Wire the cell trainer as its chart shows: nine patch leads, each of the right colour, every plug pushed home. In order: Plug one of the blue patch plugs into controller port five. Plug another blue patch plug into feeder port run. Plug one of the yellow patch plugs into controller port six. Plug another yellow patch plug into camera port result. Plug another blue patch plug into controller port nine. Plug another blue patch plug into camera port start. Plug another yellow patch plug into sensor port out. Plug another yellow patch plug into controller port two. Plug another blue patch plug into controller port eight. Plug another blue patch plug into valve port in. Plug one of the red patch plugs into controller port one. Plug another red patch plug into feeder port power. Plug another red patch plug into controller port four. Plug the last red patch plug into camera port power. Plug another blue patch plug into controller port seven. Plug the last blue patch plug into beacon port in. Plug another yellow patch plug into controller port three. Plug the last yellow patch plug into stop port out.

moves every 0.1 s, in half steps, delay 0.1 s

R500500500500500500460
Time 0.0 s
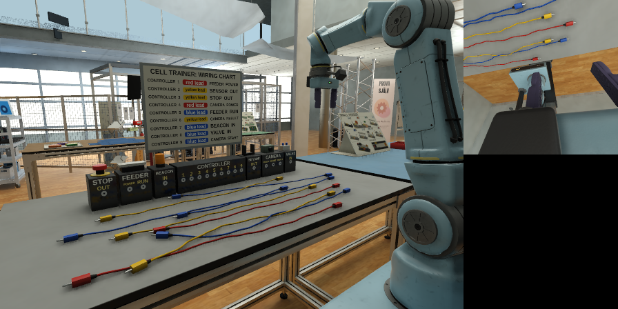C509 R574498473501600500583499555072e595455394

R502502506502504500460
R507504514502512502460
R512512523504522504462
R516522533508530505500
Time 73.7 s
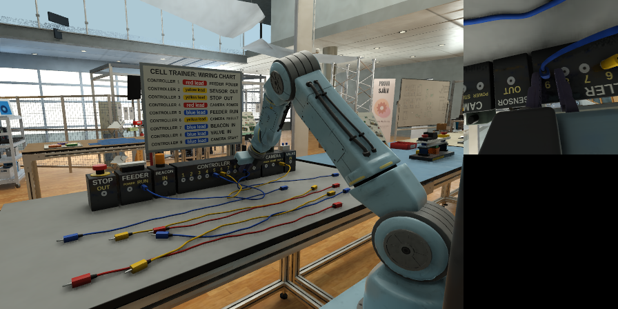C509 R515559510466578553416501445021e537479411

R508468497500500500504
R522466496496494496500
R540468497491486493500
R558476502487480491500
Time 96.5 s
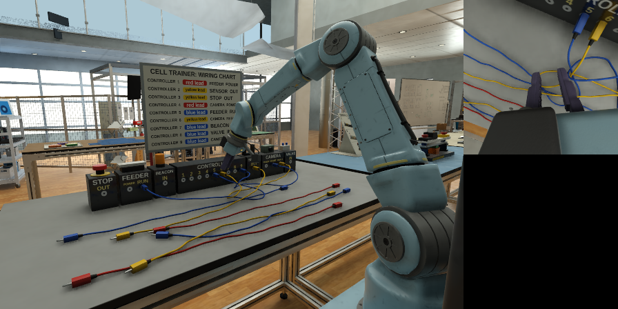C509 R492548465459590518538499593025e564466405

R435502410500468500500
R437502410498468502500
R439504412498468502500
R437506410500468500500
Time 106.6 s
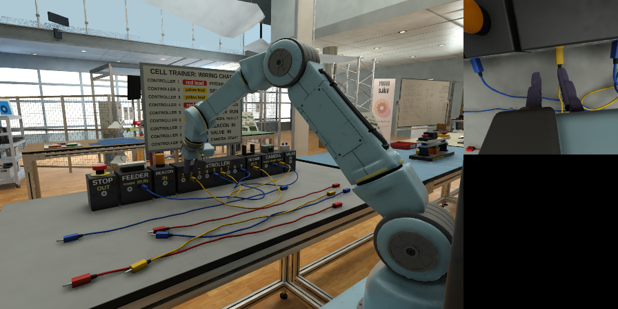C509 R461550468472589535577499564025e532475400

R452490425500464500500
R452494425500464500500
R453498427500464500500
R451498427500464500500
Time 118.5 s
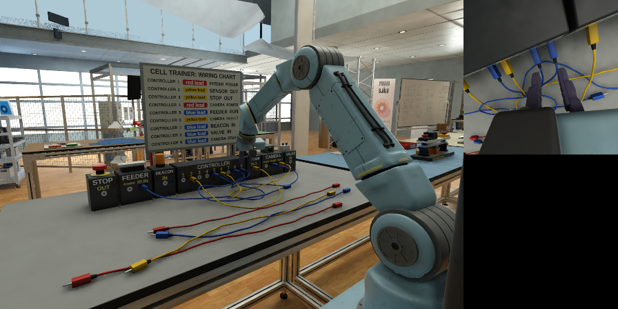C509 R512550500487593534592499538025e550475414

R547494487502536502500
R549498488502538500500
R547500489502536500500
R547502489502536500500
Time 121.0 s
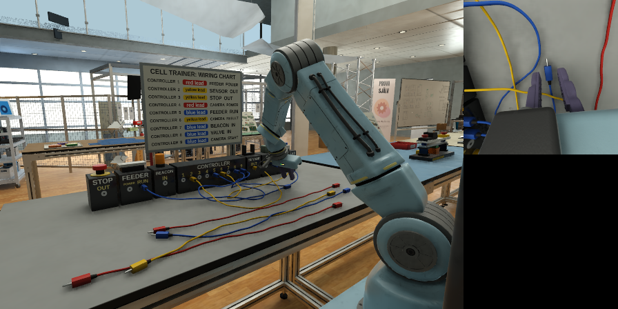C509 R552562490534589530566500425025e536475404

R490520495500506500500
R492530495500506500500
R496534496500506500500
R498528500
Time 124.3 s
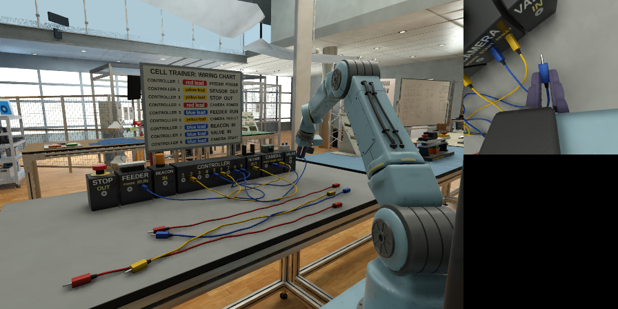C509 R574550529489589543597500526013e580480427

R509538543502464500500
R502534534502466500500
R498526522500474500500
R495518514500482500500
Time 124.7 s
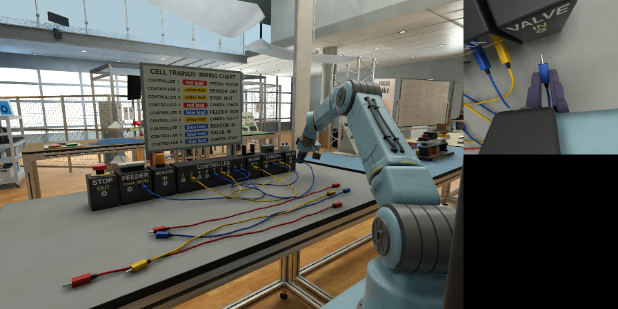C509 R576558537478589539587499550013e588492437

R491508513502490500500
R491502513
R493502509
hold
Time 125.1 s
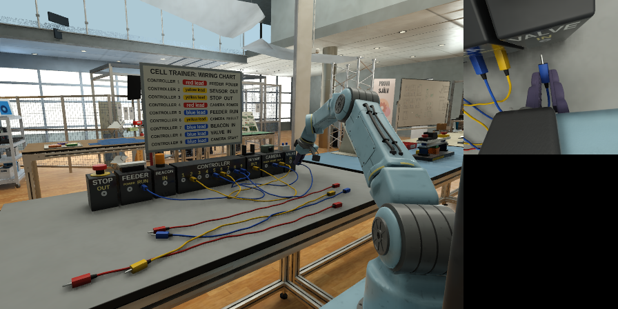C509 R574560540475589538583499556013e589497441

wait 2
R500500502
R504500506
R505500510498498500500
R505500510
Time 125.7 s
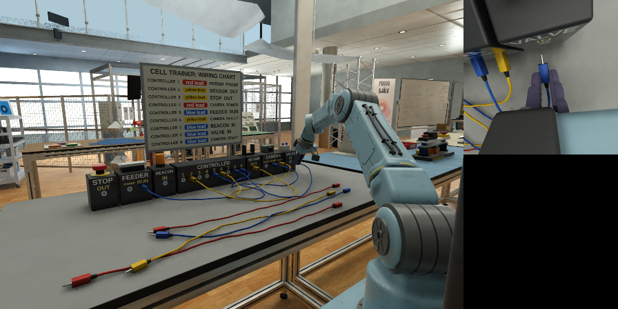C509 R574560541476589538583499555013e589498441

R501500510
R499500510
R497502510
R495500508
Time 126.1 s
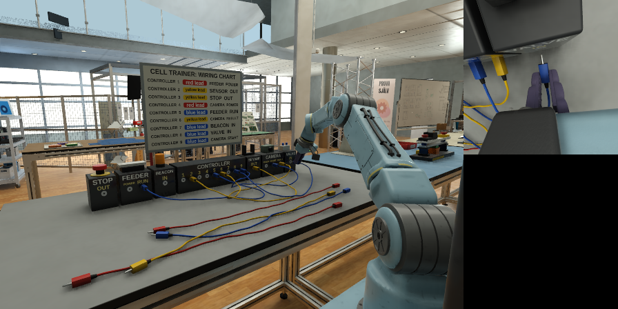C509 R575560543475589537583500556013e589501444

R494498506
R495500508
R495502508
R495500508
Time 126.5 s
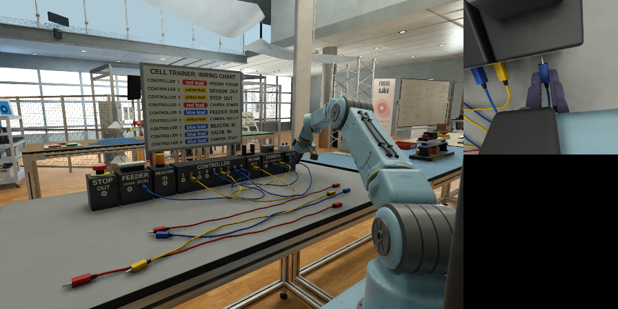C509 R574560545475589537583500556013e587504445

R493498509
R493500511
R493500511
R491500511
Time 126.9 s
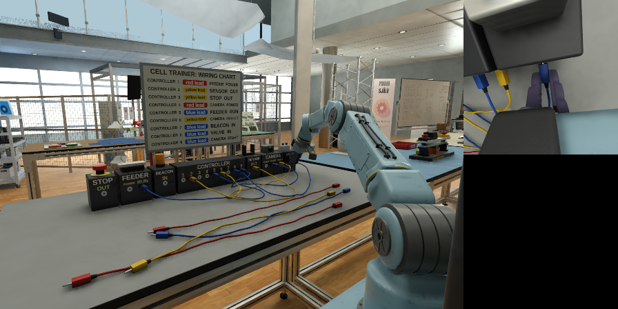C509 R573560546475590537583500556013e586506447

R489500513502500500500
R489500515
R491500513
R500502502500500500500
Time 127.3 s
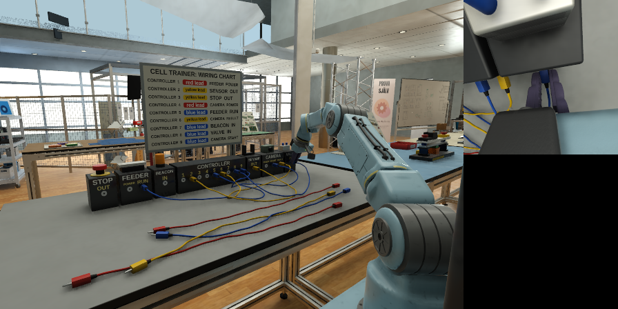C509 R572560548476590536583499556013e585509448

R498500502502500500500
hold
R498500502
hold
hold
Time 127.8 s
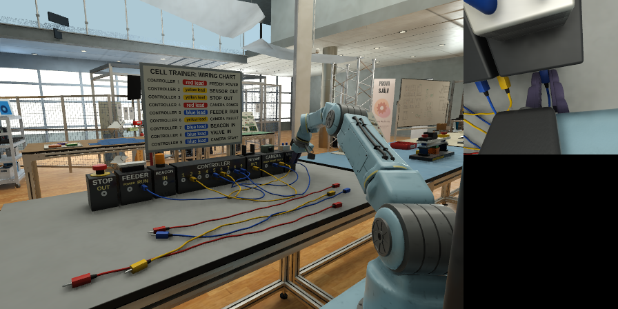C509 R572560548476590537583499556013e585508448

hold
R500500500
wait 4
R500500500500500500514
R500500500500500500508
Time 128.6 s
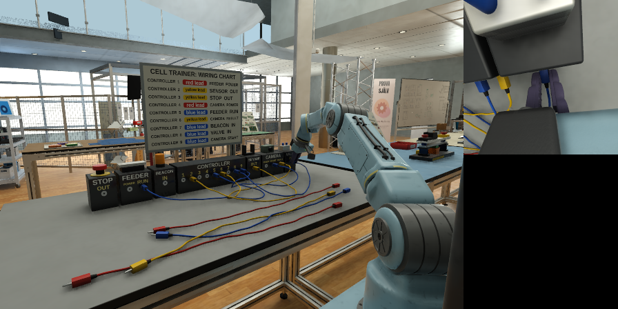C509 R572560548476590537583499556013e585508447

hold
hold
R500498500
R498494496
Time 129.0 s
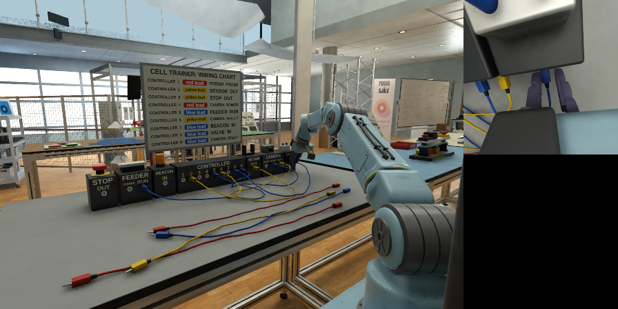C509 R572560548476590537583499556021e585508447

R500484494
R502472494
R505466490500502500504
R511466479500510502500
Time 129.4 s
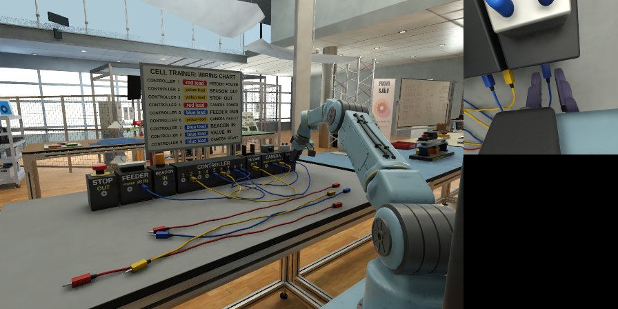C509 R572556546476590537583499556021e585506446

R516470467500520500500
R521476458500528500500
R521482454500534500500
R525490452500536500500
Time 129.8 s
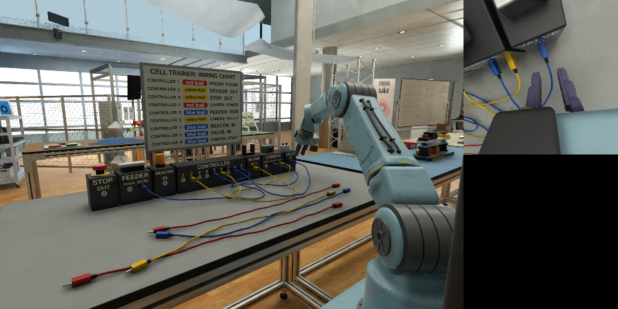C509 R576550539482589541591500541025e586493438

R522494450500536500500
R524494448498536500500
R522496450498534500500
R522500450500534500500
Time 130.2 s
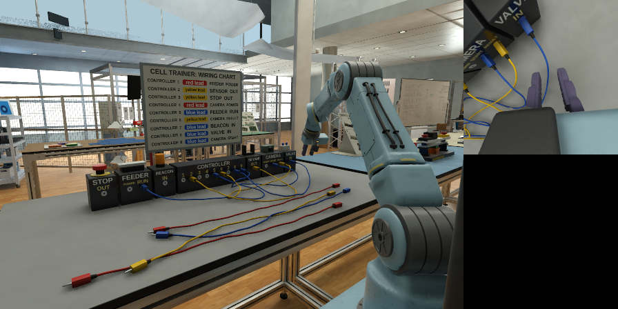C509 R581548528494589544599500514025e582481428

R522500448500536500500
R522502448500536500500
R524504450498536498500
R524506450498536498500
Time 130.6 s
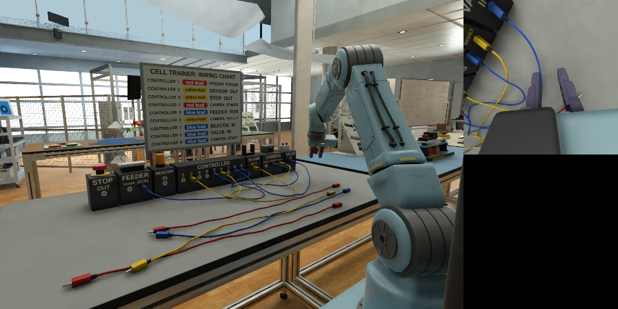C509 R586548516506589545599500487025e577473419

R522508448500536500500
R522510448500536500500
R522512448500534500500
R522516450498534500500
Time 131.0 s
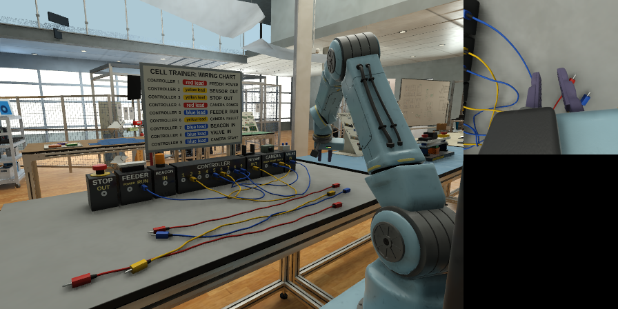C509 R591550505518589542592500460025e571469412

R522518450498536500500
R519526453498536498500
R517530459500536498500
R514532471500536500500
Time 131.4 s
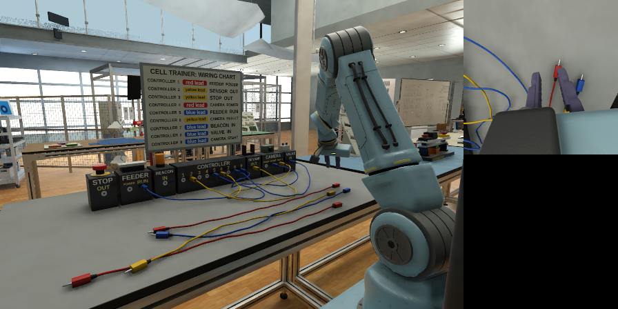C509 R596555494528589535578500437025e564467408

R509528481500532500500
R503524490500526500500
R504518496498516500500
R508512501
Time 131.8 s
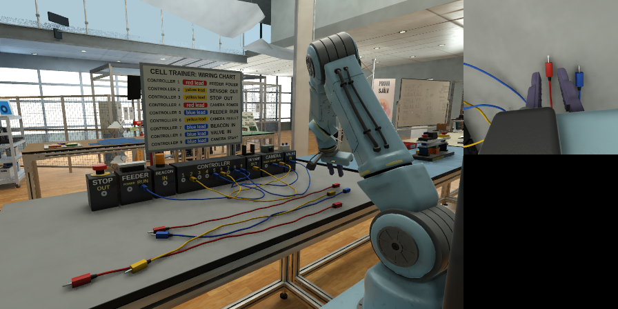C509 R597560490535589528562501422025e558470410

R508508505
hold
hold
R500500500
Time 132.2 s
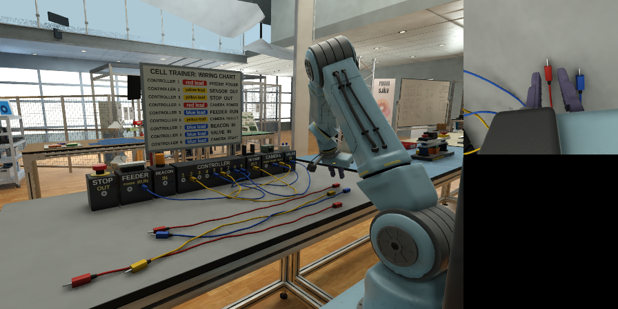C509 R599562491536589527561500421025e557471412

hold
R498504498500502500500
R494510496500506500500
R490522497500510500500
R492532497500512500500
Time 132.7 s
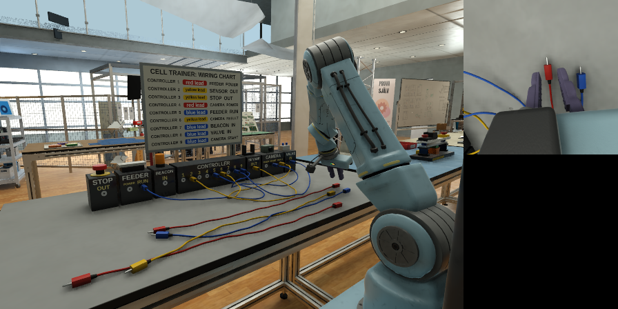C509 R598563490536589526559500419025e556472413

R496534498500508500500
R500528498500504500500
R500516498500502500475
R500506498
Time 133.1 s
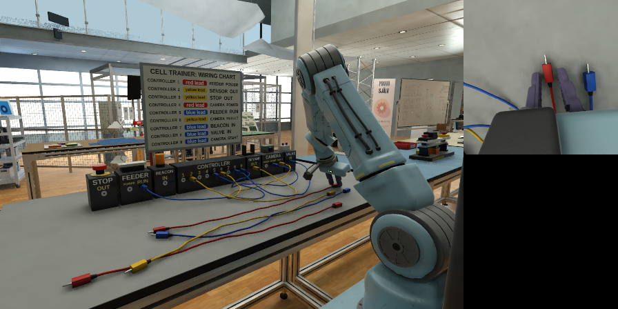C509 R597570490538589524554500416024e553475416

R502502498
hold
hold
hold
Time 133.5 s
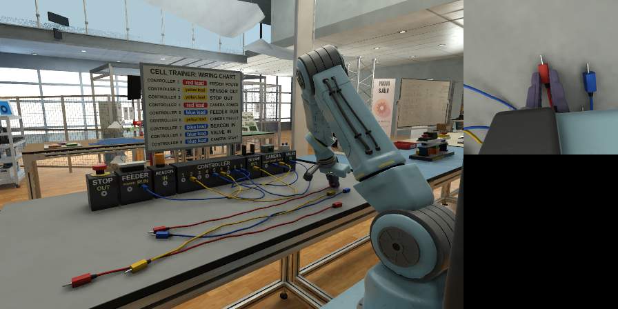C509 R597570490538589524554500416013e553476416

hold
hold
R498488494500492500500
R495474486500484500500
R484458477500478500500
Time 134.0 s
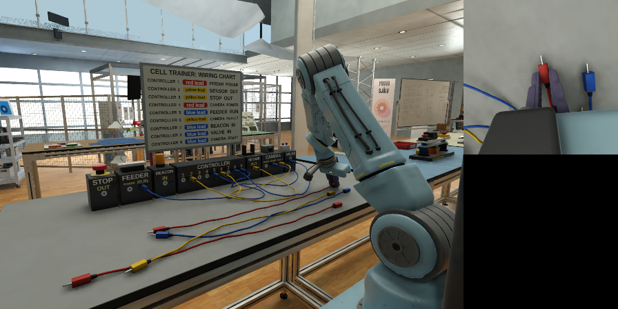C509 R597569489537589525556500417013e554475415

R470450472500472500500
R449444462500468500500
R433444457500468500500
R419448456500468500500
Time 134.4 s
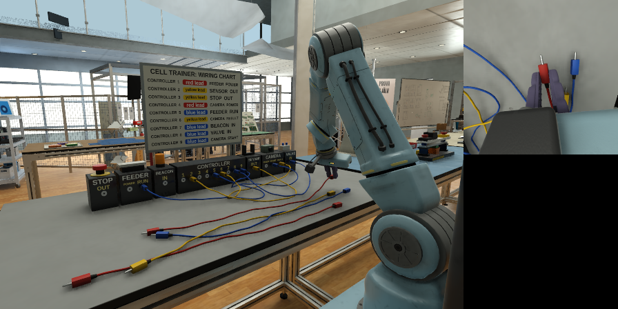C509 R590559483531589532572500430013e557466402

R413456460500470500500
R407464463500468500500
R405470465500468500500
R401474467500468500500
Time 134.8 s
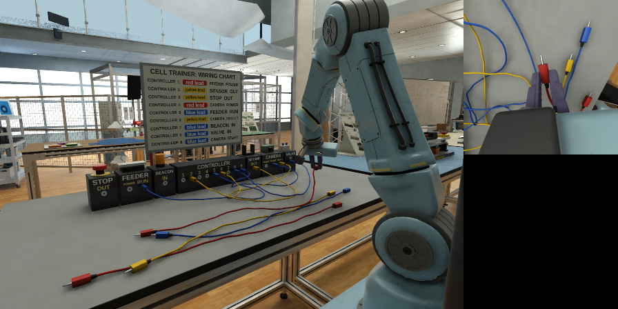C509 R571549474523589539586500450013e559459385

R399478469498470500500
R398484471498470500500
R396488474500468500500
R394492478500468500500
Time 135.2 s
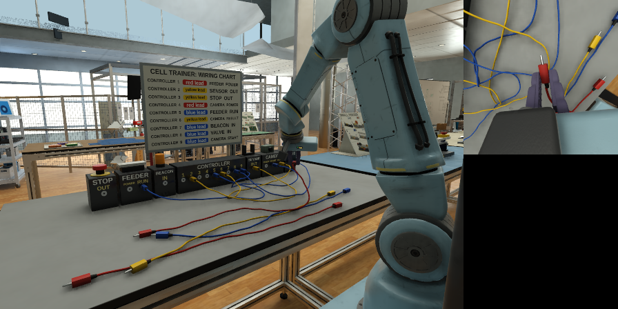C509 R549544467513589543596499472013e560456377

R396494480500468500500
R394500482500468500500
R395504484500468502500
R393508486500468502500
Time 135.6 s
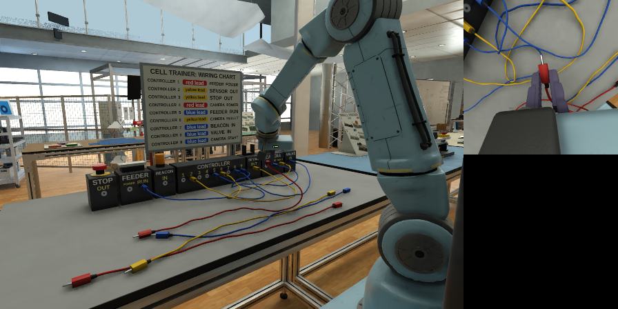C509 R529543463504589545600499493013e556457376

R393508488500468500500
R395514492500468500500
R393518496500468500500
R396522500500468500500
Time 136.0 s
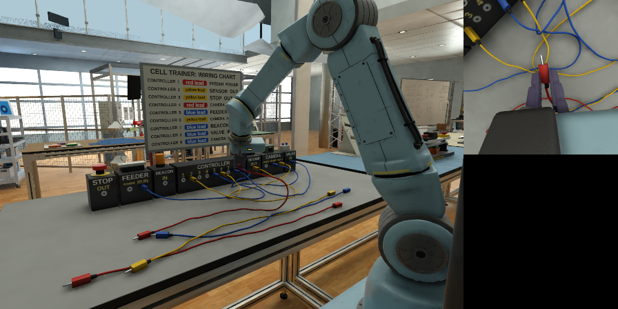C509 R502545460492589544598499520013e548460379

R396526502500468502500
R398530507500468502500
R405534513500470500500
R419538518500476500500
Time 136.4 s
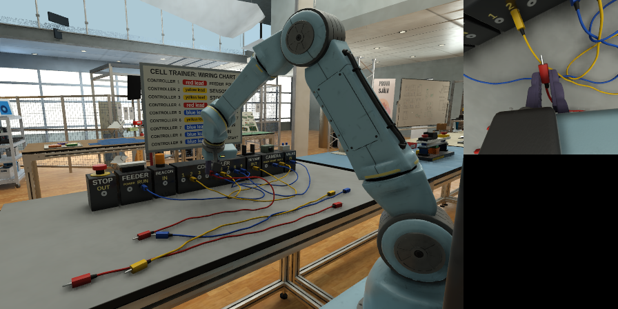C509 R479550461481589541590499544013e537466387

R437536519500482502500
R459530519
R477522518
R485512515
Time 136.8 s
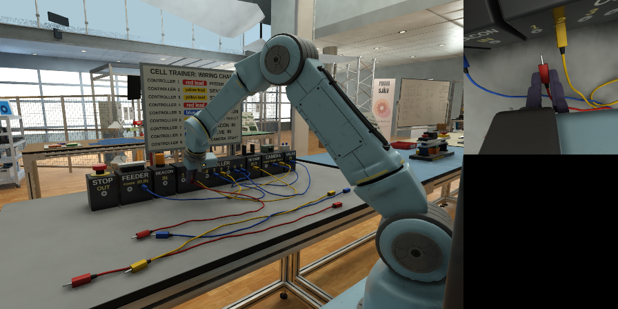C509 R464558464476590537583499556013e529474395

R491502515
R495500510
hold
hold
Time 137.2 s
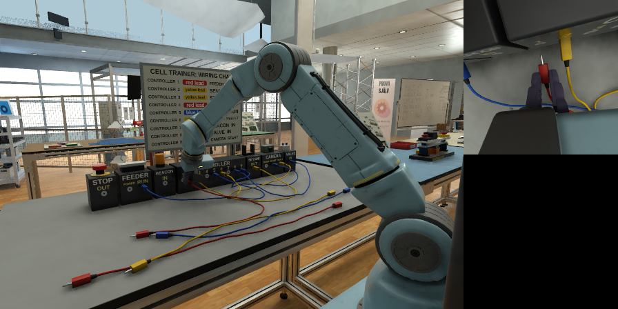C509 R462560467476589538583499555013e527477397

hold
hold
R500500504
R499500508500498498500
R497500508
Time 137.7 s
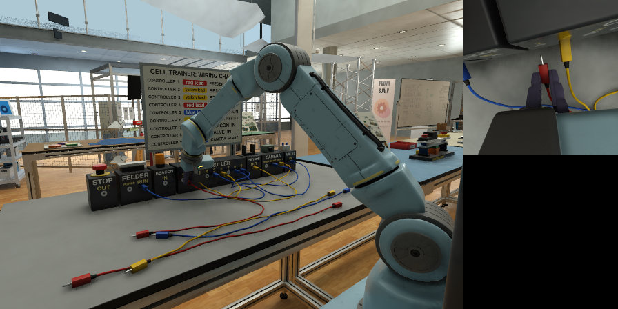C509 R462560468476589538583499556013e526477398

R497500508
R497500508
R495500508498500500500
R495500508
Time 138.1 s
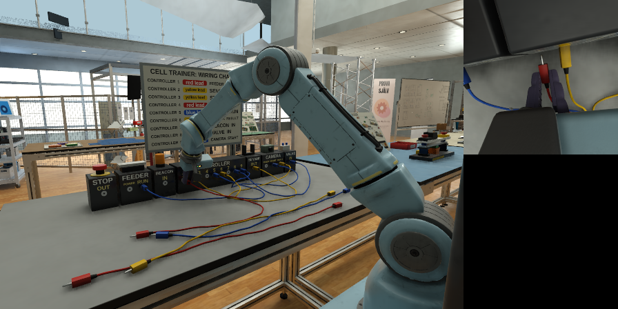C509 R461560470476590537583499556013e526478399

R495498510
R495500508
R495500508
R493500509
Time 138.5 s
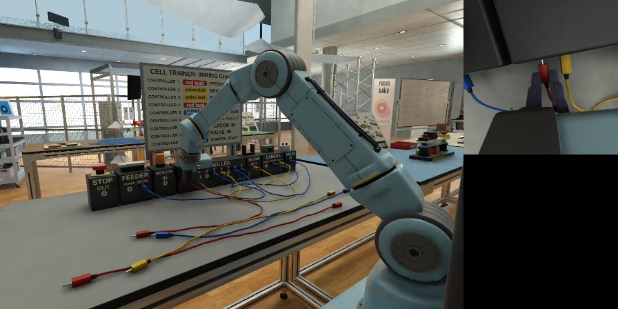C509 R460560472476590536583499556013e525480401

R493500511
R493500511
R491500513
R489500513
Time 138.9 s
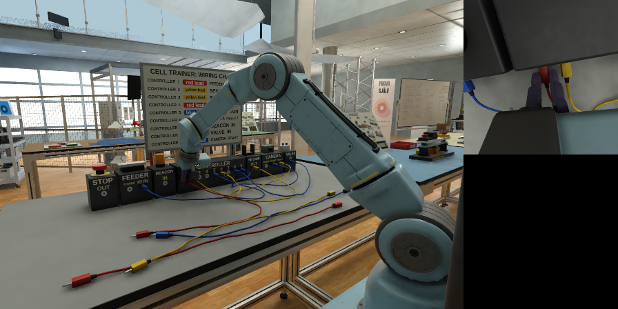C509 R459560473477590536583499556013e524481402

R489500513
R491500513
R498502502500500500500
R498502502502500502500
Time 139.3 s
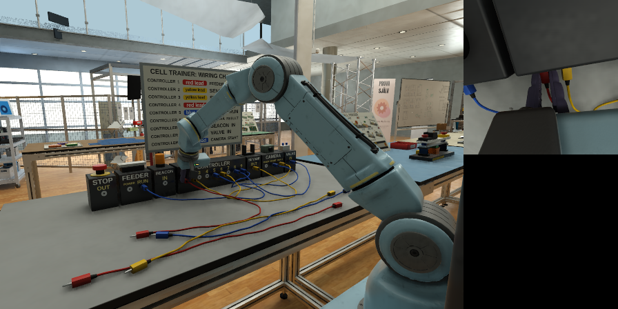C509 R459560474477591535583499556013e524482403

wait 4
R500500500
hold
hold
hold
R500500500500500500514
